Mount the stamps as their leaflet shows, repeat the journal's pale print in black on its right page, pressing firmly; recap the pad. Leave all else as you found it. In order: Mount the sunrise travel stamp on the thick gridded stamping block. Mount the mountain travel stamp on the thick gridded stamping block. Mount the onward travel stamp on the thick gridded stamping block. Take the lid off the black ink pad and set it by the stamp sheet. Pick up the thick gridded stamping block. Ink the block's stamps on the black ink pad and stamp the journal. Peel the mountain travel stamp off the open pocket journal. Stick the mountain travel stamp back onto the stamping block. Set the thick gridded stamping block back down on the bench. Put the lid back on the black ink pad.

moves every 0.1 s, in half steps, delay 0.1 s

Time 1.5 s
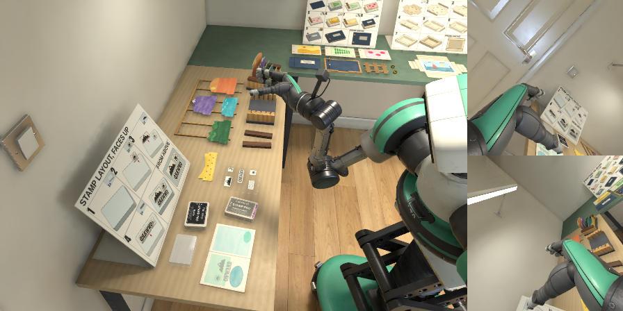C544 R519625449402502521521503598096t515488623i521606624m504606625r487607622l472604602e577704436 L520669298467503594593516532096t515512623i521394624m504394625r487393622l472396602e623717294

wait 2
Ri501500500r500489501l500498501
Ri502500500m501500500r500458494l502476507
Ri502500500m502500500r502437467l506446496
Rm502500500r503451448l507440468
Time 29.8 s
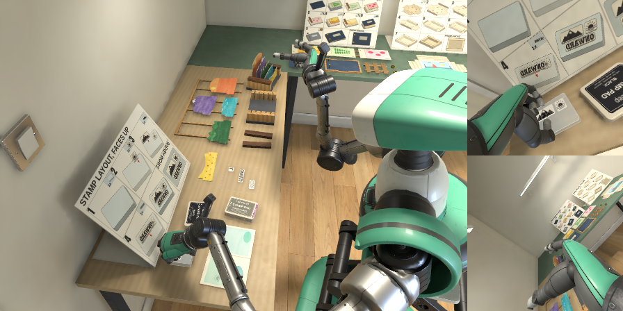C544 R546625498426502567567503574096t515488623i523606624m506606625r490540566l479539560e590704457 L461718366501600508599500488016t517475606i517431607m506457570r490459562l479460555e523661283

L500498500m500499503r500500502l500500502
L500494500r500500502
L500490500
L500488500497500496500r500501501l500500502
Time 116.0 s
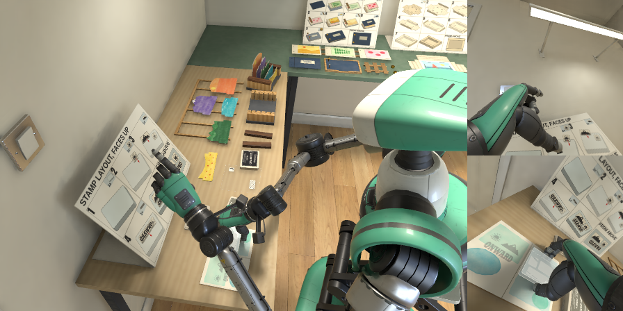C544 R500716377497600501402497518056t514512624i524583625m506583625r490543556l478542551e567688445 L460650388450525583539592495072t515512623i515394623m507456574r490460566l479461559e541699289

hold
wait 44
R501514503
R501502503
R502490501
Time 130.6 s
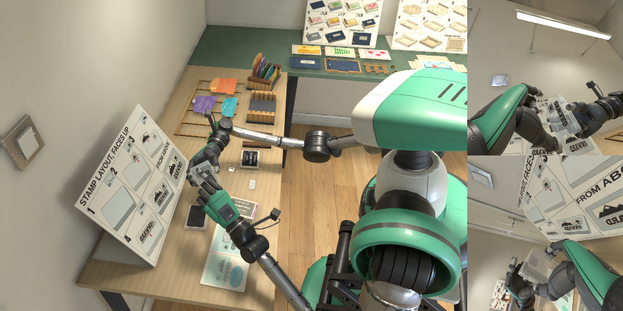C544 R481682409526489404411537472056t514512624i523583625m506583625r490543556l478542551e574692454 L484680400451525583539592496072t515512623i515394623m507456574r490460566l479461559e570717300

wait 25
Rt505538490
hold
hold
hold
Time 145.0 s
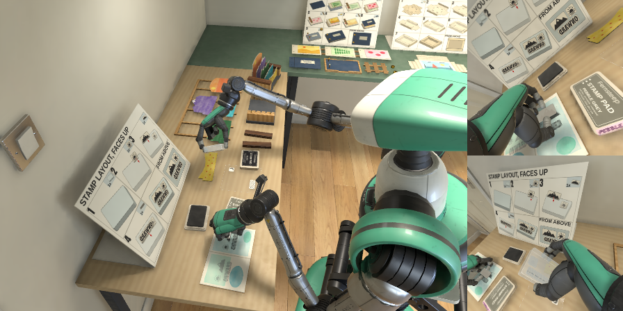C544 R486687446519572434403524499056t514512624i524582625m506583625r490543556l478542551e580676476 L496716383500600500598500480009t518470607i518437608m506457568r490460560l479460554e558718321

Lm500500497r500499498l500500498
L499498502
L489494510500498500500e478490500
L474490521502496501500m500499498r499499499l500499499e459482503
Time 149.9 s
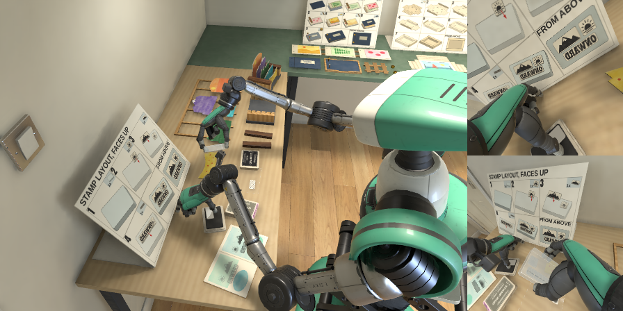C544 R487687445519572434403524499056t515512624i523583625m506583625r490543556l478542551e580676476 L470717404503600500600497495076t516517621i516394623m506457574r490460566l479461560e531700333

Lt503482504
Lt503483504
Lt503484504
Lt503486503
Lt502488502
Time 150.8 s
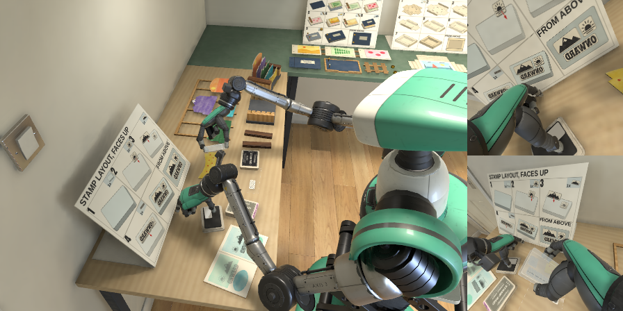C544 R487687445519572434403524499056t514512624i523582625m506583625r490543556l478542551e580676476 L470716404503600501600497495072t517512623i516394623m506457574r490460566l479461560e531700333

Lt504496500
Lt504494501
L498520499t502493502
hold
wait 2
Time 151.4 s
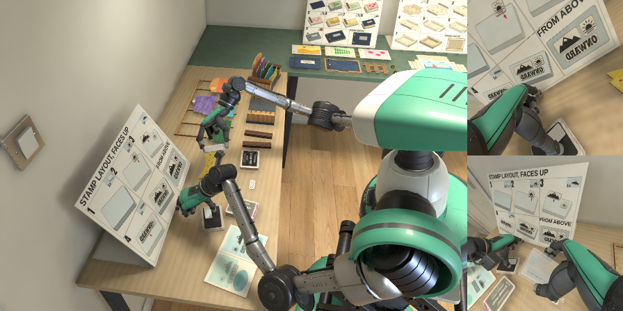C544 R486687446519572434403524499056t513512624i523582625m506583625r490543556l478542551e580676476 L469716404503600500600497495075t517515621i516394623m506457574r490460566l479461560e531700333

hold
hold
Lt501492502
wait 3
L499516497
L498500499498500508500t501493501
L496478498497500510500
Rt504538490 L488444497495504520500
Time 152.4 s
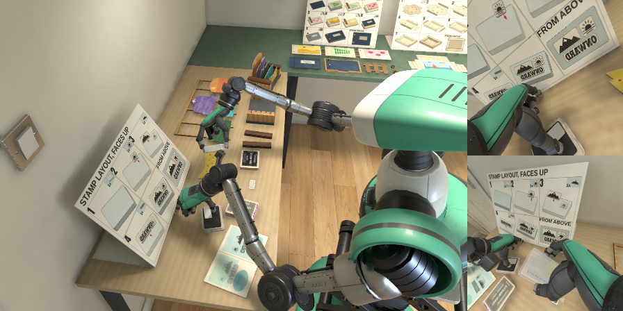C544 R486687446519572434403524499056t513512624i523582625m506583625r490543556l478542551e580676476 L469716404502600500600498495070t517511622i516394623m506457574r490460566l479461560e531700334

L483412494491510529500t499500501
L482398487495514533500t498503501
R501500498 L481400480505516531500
R496504489505500503500 L483412476513518528500t499502499
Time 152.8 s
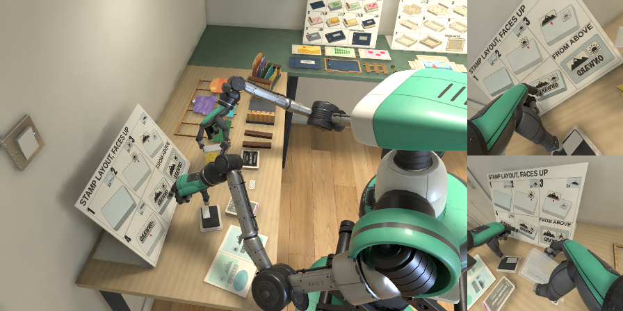C544 R486687446519572434403524499056t514512624i523582625m506583625r490543556l478542551e580676476 L465698402483599497598516488070t516511623i516394623m506457574r490460566l479461560e527696332

R493506477510500503500 L486422478518520527500e494496448
R490510464516500503500 L491434482521522526500
R487512454522498506500 L494442484522524524500t500501500
R483516443527498508500 L497448483522524524500
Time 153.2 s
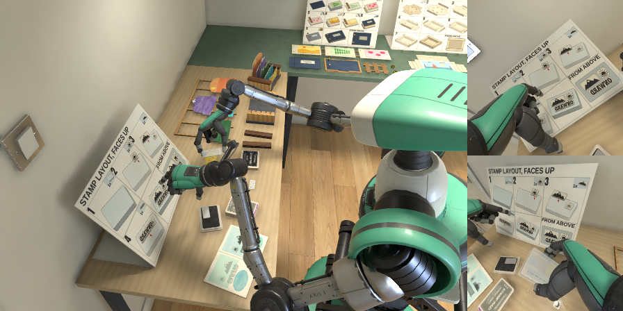C544 R485689441517578440403522501056t514512624i523582625m506583625r490543556l478542551e579676475 L462683399466593513590536477071t515512623i516394623m506457574r490460566l479461560e526695323

R482516436530500508500 L498452481521522526500
R482518436530500508500 L496456476521522526500
R480518435530500508500 L496460471521522526500
R480518435530500508500e475490477 L495462469524520525500
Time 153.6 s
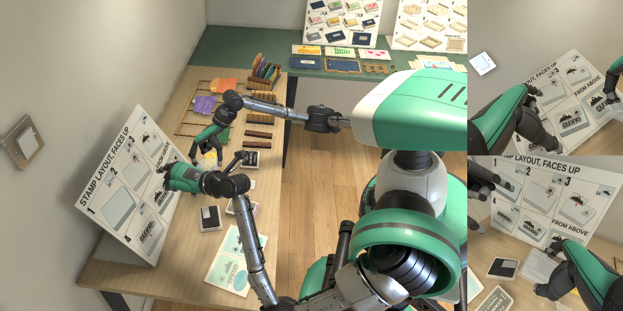C544 R481693429513589457401516504056t514512624i523582625m506583625r490543556l478542551e576676471 L461673396455583533578554470072t515512623i516394623m506457574r490460566l479461560e529697312

R481518433529500509500 L497466470526518524500
R482518436531498510500t505538490 L496468471527518522500e534508443
R483520434530498508500 L494470475528518520500e533504449
R483518434530500508500 L493470481531516519500e530506461
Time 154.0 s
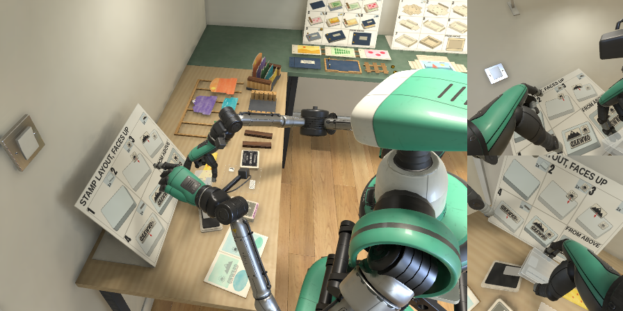C544 R477697416507597477401509506056t515512624i523582625m506583625r490543556l478542551e570675466 L460665391448567553564571471072t515512623i516394623m506457574r490460566l479461560e535699300

R482520436530500508500 L493472486531516519500
R483526439527500508500 L495472491532516517500
R485528444523500507500 L496468494532516517500
R491538458515500505500 L501468494532514517500
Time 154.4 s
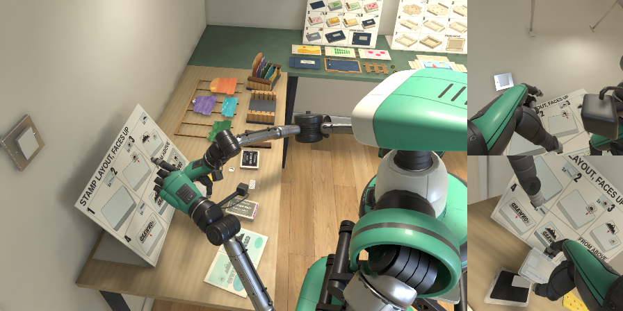C544 R473702404502600496400502507056t515512624i523582625m506583625r490543556l478542551e564673456 L459658389448547571552584482072t515512623i516394623m506457574r490460566l479461560e540700293

R494540475507500503500 L503466490529512518500
R499538488 L504474491522510515500
R500528491 L503480493515506511500
R500514496 L503490495
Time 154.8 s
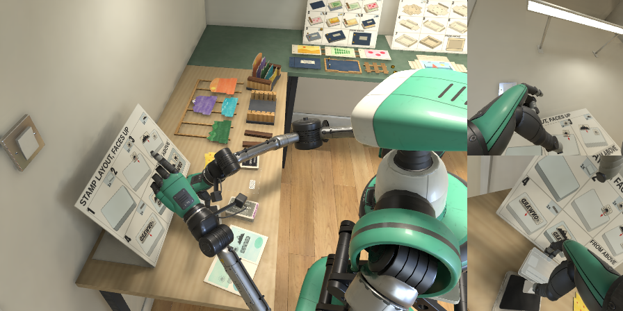C544 R472709399500600501400500507056t515512624i523582625m506583625r490543556l478542551e562675451 L459651388450528582541591494072t515512623i516394623m506457574r490460566l479461560e542700291

R501504498
Rt502539490
hold
hold
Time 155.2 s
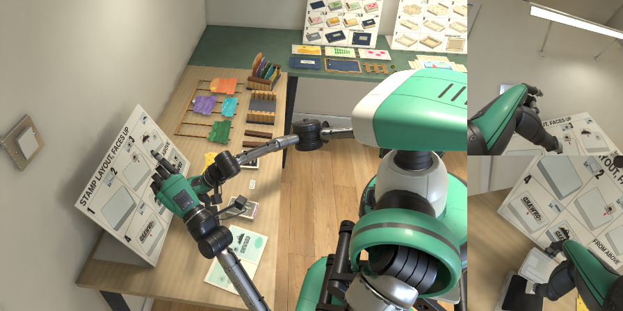C544 R472711399500600501400500507056t515512624i523582625m506583625r490543556l478542551e562676451 L459651387450526583540592495072t515512623i516394623m506457574r490460566l479461560e542700290

hold
L501500503
hold
hold
hold
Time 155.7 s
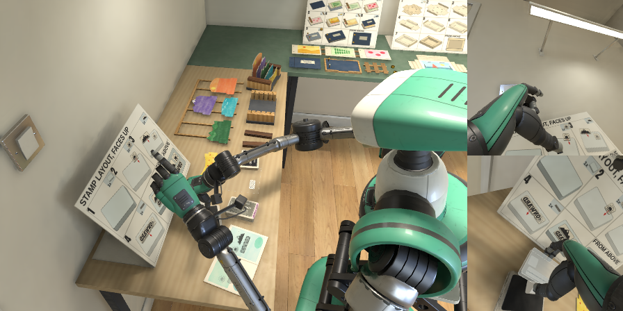C544 R472711399500600501400500507056t515512624i523582625m506583625r490543556l478542551e562676451 L459651388450526583540592495072t515512623i516394623m506457574r490460566l479461560e542700291

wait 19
Rt502538490i500482497
hold
hold
hold
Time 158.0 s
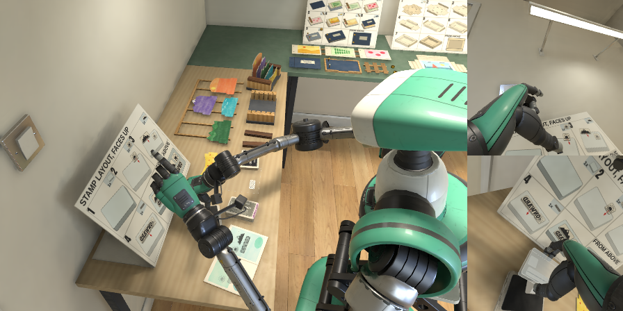C544 R472711399500600501400500507056t514512624i524582625m506583625r490543556l478542551e562676451 L459651388450526583540592495072t515512623i516394623m506457574r490460566l479461560e542700291

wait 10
Rt504539490i498482498
hold
hold
hold
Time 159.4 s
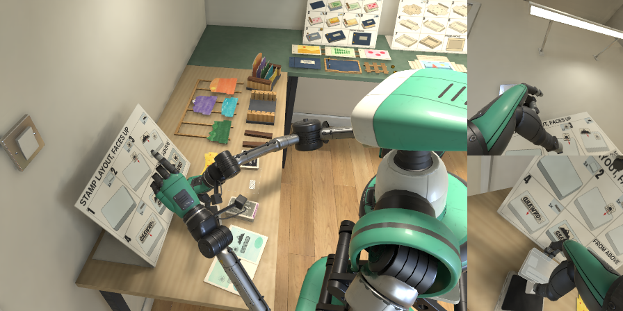C544 R472711399500600501400500507056t514512624i524582625m506583625r490543556l478542551e562676451 L459651388450526583540592495072t515512623i516394623m506457574r490460566l479461560e542700291

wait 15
Rt505538490i498481497
hold
hold
hold
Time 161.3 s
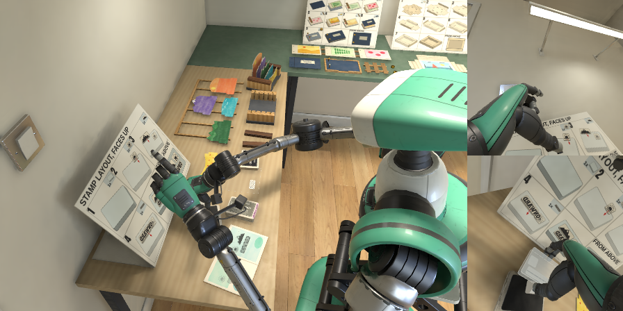C544 R472711399500600501400500507056t516512624i523583625m506583625r490543556l478542551e562676451 L459651388450526583540592495072t515512623i516394623m506457574r490460566l479461560e542700291

hold
hold
hold
hold
Rt502539490
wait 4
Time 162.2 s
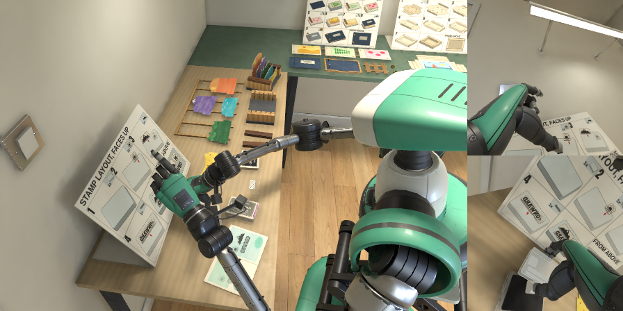C544 R472711399500600501400500507056t515512624i523583625m506583625r490543556l478542551e562676451 L459651388450526583540592495072t515512623i516394623m506457574r490460566l479461560e542700291

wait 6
Rt501538490
hold
hold
hold
hold
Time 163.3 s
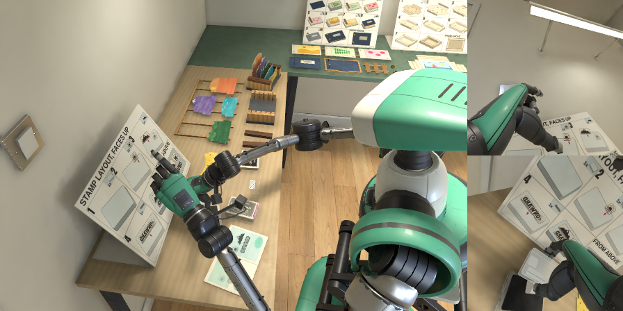C544 R472711399500600501400500507056t514512624i523582625m506583625r490543556l478542551e562676451 L459651388450526583540592495072t515512623i516394623m506457574r490460566l479461560e542700291

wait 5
R507498499500494500500
R516498499502488501500
R522498500502484501500
R525498499500480500500
R525498499498480499500
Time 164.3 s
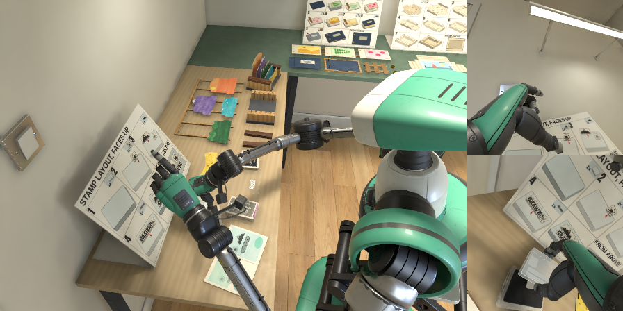C544 R474711399500600502400500500056t514512624i523582625m506583625r490543556l478542551e564677453 L459651388450526583540592495072t515512623i516394623m506457574r490460566l479461560e542700291

R525498499500480500500t504538490
R525500499501482498500e513500524
R522502500501482498500e512498521
R518504500500486500500
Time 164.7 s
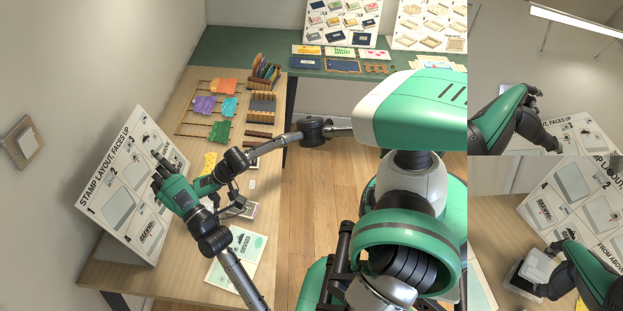C544 R479711398500600502401500486056t514512624i523582625m506583625r490543556l478542551e567678458 L459651388450526583540592495072t515512623i516394623m506457574r490460566l479461560e542700291

R514502498500488500500
R510502498
hold
hold
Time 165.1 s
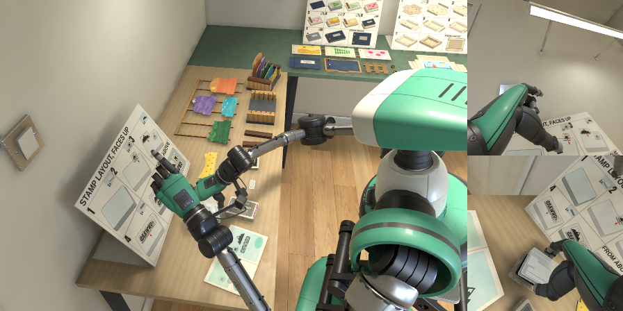C544 R482712398500600502403500478056t514512624i523582625m506583625r490543556l478542551e568678460 L459651388450526583540592495072t515512623i516394623m506457574r490460566l479461560e542700291

hold
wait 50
R504502497500504500500
R507506495500506500500
R507506495
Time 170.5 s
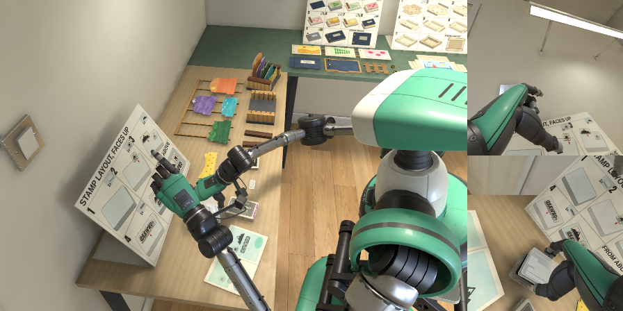C544 R482712398500600502402500479056t514512624i523582625m506583625r490543556l478542551e568678460 L459651388450526583540592495072t515512623i516394623m506457574r490460566l479461560e542700291

R504502497
hold
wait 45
R500502500
R500506500
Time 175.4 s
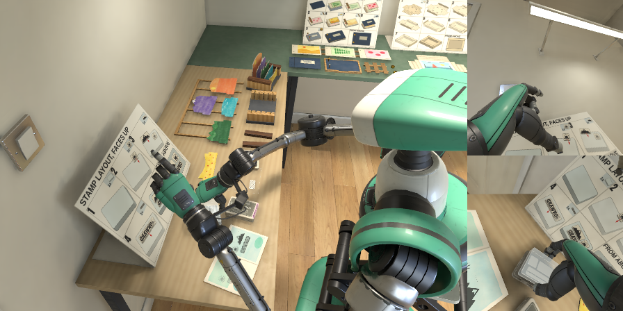C544 R483713397500600502402500480056t514512624i523582625m506583625r490543556l478542551e569679460 L459651388450526583540592495072t515512623i516394623m506457574r490460566l479461560e542700291

R501508498498500499500
R501506498497500496500
hold
R502504501
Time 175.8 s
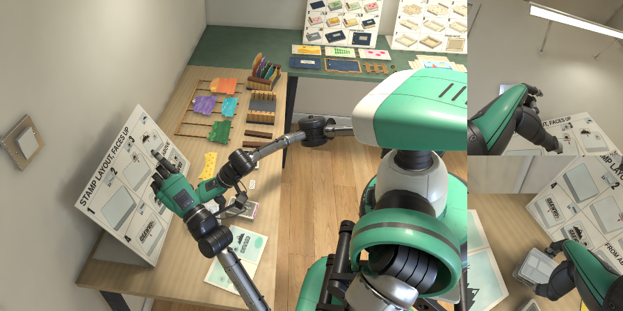C544 R483714397500600501402500480056t514512624i523582625m506583625r490543556l478542551e569679460 L460651388450526583540592495072t515512623i516394623m506457574r490460566l479461560e542700291

hold
R502502501500500500500
R503498499502500501500
R503494499 L500498500
R501486498501500503500
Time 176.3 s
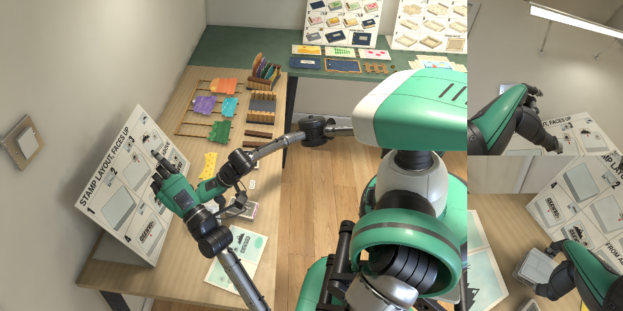C544 R483714397501600501402501480056t514512624i523582625m506583625r490543556l478542551e569679460 L459651388450526583540592495072t515512623i516394623m506457574r490460566l479461560e542700291

R500480500
R500472500
R500468500
R501476498
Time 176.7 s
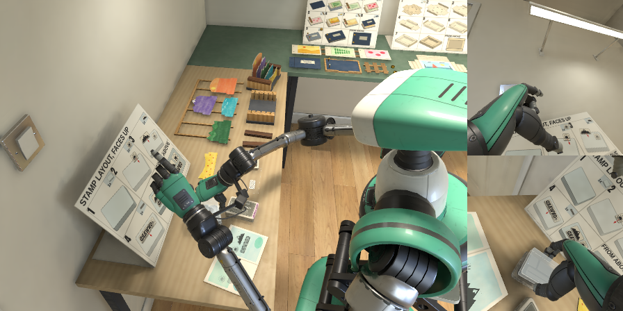C544 R483711397500600501402500481056t514512624i523582625m506583625r490543556l478542551e568678460 L459651388450526583540592495072t515512623i516394623m506457574r490460566l479461560e542700291

hold
hold
hold
R500498500
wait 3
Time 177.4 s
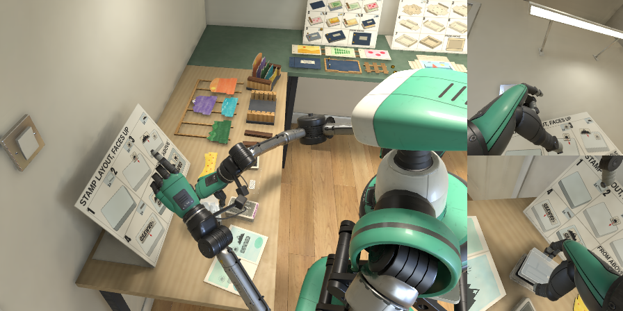C544 R483708397500600501402500480056t514512624i523582625m506583625r490543556l478542551e568677460 L459651388450526583540592495072t515512623i516394623m506457574r490460566l479461560e542700291

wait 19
Rt505539490
hold
hold
hold
hold
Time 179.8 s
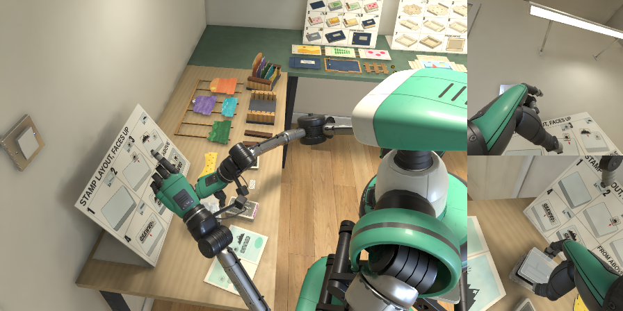C544 R483708397500600501402500480056t516512624i523583625m506583625r490543556l478542551e568677460 L459651388450526583540592495072t515512623i516394623m506457574r490460566l479461560e542700291

hold
Rt502539490m500482496
hold
hold
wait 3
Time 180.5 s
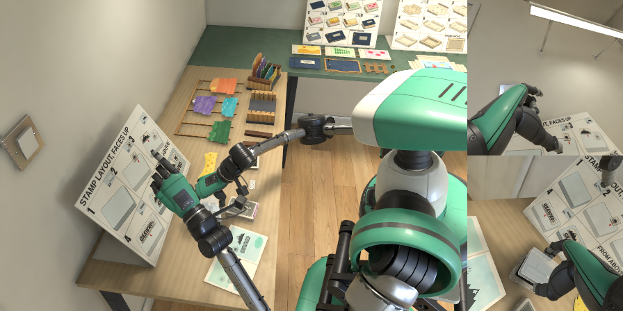C544 R483708397500600501402500480056t515512624i524582625m506583625r490543556l478542551e568677460 L459651388450526583540592495072t515512623i516394623m506457574r490460566l479461560e542700291

hold
hold
hold
hold
hold
hold
hold
hold
hold
hold
hold
hold
hold
hold
hold
hold
Rt502538490
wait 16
R502496501
R501480503498500499500
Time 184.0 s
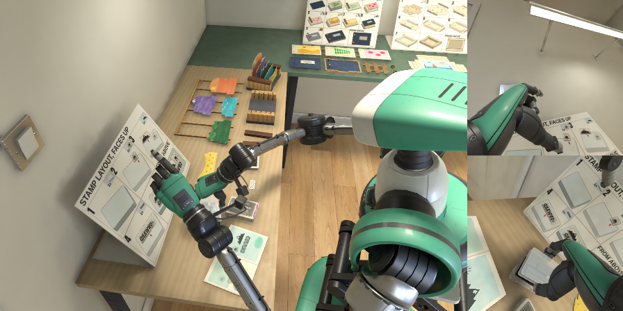C544 R483708397500600501402500480056t514512624i524582625m506583625r490543556l478542551e568677460 L459651388450526583540592495072t515512623i516394623m506457574r490460566l479461560e542700291

R500462504493500497500
R498462513483502494500
R496474522471504491500
R494484531466504488500
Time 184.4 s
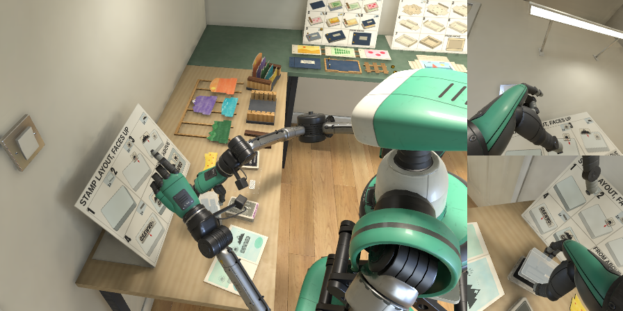C544 R483703398502600496402501481056t514512624i524582625m506583625r490543556l478542551e568676461 L459651388450526583540592495072t515512623i516394623m506457574r490460566l479461560e542700291

R493486532462504486500
R497486530462504486500 L504504502
R497484530462506486500 L509508504
R498484528462506486500 L513514506
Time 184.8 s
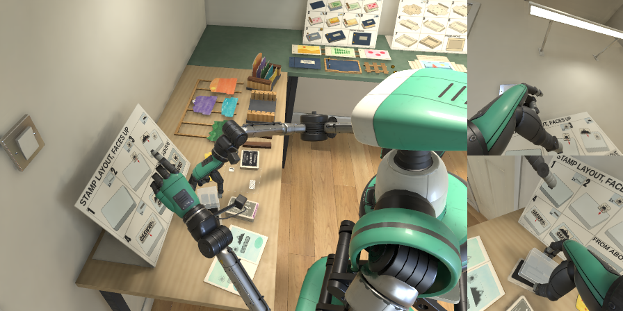C544 R482700403511595471402506483056t514512624i524582625m506583625r490543556l478542551e571678464 L460651388450526583540592495072t515512623i516394623m506457574r490460566l479461560e542700291

R498486528463504485500e509506509 L514516507
R497490525463504485500 L518520509
R498488523463506485500 L523526511
R498490519463506485500 L527530513
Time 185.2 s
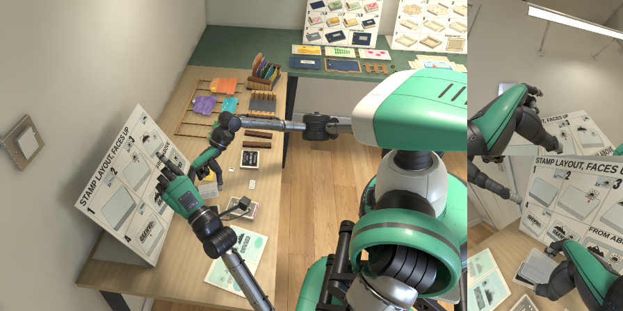C544 R482697408519583447402512484056t514512624i524582625m506583625r490543556l478542551e573680465 L462654389450526583540592495072t515512623i516394623m506457574r490460566l479461560e545704292

R499490517465506485500 L529534514
R498490514465506485500 L531534515
R498490513462506486500 L530536516
R497490510462504486500t505538490m499481495 L530534516
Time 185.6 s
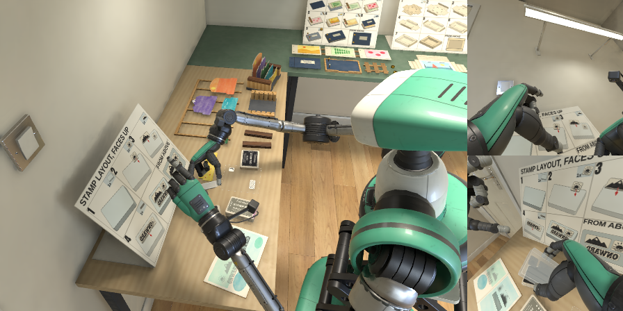C544 R482694411524567429403518484056t514512624i524582625m506583625r490543556l478542551e573683464 L467660392450526583540592495072t515512623i516394623m506457574r490460566l479461560e552709295

R497490510463504485500 L531536515
R498488508463504485500 L531536515
R499488506463504485500 L531536515
R500486504464504483500 L528534516
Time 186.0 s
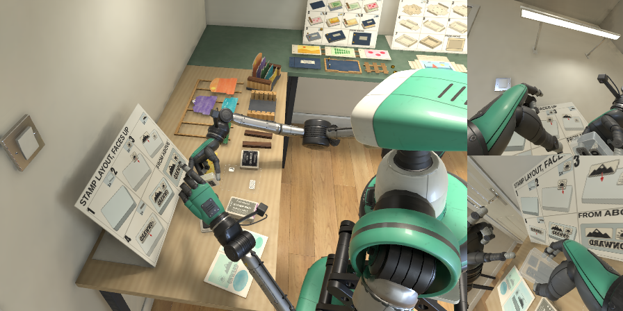C544 R481691412527540413405525482056t515512624i523582625m506583625r490543556l478542551e573685462 L474669395450526583540592495072t515512623i516394623m506457574r490460566l479461560e559713297

R501486503467504482500 L528532516
R500484500465504481500 L525530512
R498482499464504483500 L523524511
R497480496466504484500 L518522509
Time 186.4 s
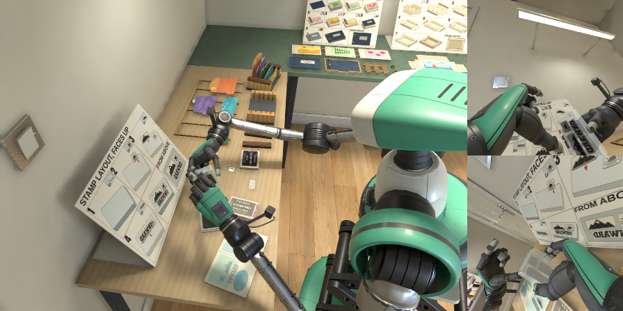C544 R481688413528517406408531478056t515512624i523582625m506583625r490543556l478542551e573688459 L479674398450525583539592495072t515512623i516394623m506457574r490460566l479461560e566716299

R499480493469504485500 L514516507
R503484484478502490500 L511512505
R505488476487502494500 L509508504
R505492480 L505506503
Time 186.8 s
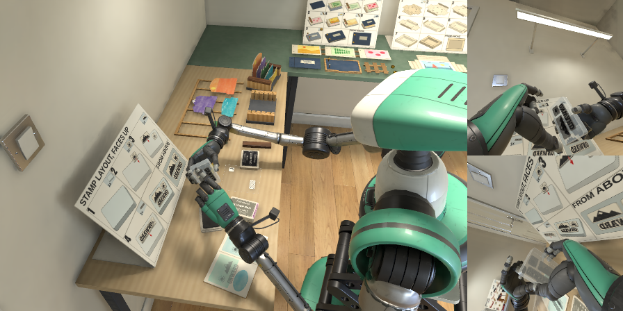C544 R480683412526492404411536473056t515512624i523582625m506583625r490543556l478542551e574690456 L483679400451525583539592495072t515512623i516394623m506457574r490460566l479461560e570717300

hold
hold
R500500500
hold
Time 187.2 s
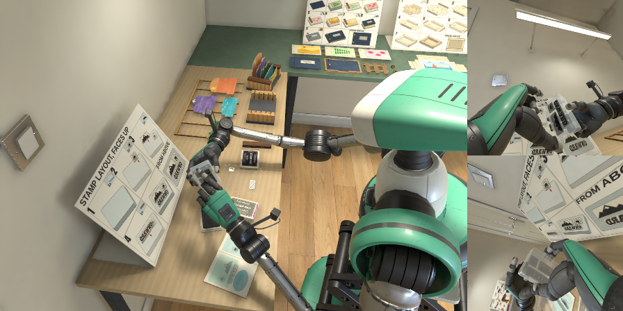C544 R481682409525488404411537472056t515512624i523582625m506583625r490543556l478542551e574692455 L484680400451526583539592495072t515512623i516394623m506457574r490460566l479461560e570717301

hold
hold
Rt503538490i499482498 L501498498
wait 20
Rt502538490
hold
hold
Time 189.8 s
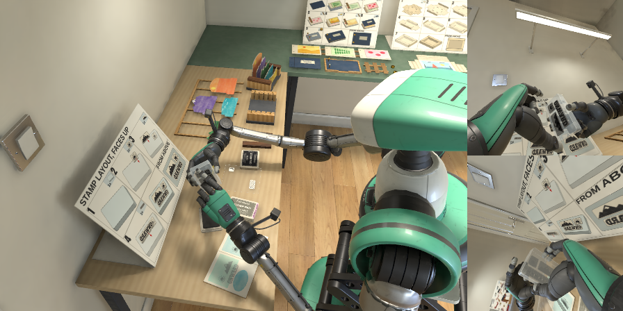C544 R481682409525488404411537472056t514512624i523583625m506583625r490543556l478542551e574692455 L484680400451526583539592495072t515512623i516394623m506457574r490460566l479461560e570717300

hold
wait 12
Rt505538490i499481497
hold
hold
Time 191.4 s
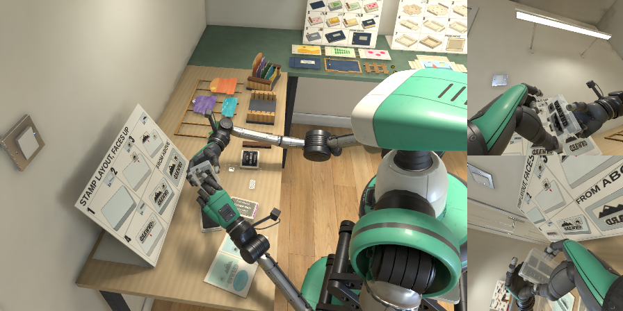C544 R481682409525488404411537472056t514512624i524583625m506583625r490543556l478542551e574692455 L484680400451526583539592495072t515512623i516394623m506457574r490460566l479461560e570717300

hold
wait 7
L497500512
L496502522
L496502531
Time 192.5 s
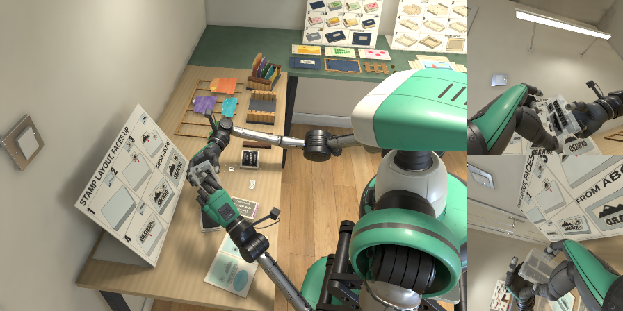C544 R481682409525488404411537472056t514512624i524583625m506583625r490543556l478542551e574692455 L483680401451525583539592495072t515512623i516394623m506457574r490460566l479461560e570717301

L495502533
L494504531
L497502525
L498500514
